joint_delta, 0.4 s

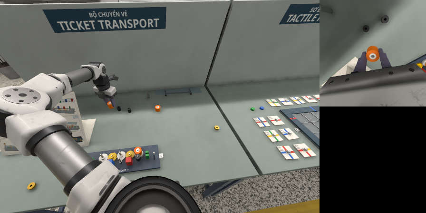R joints -55 110 116 76 63 71 15, 810 215 946, 0 0 -100, -46 -89 0, 34. Torso joints 678. Base. Camera 250 -10 1471, 69 -9 -72, -12 -99 0

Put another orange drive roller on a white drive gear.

R514503442644555500256466 B500500500
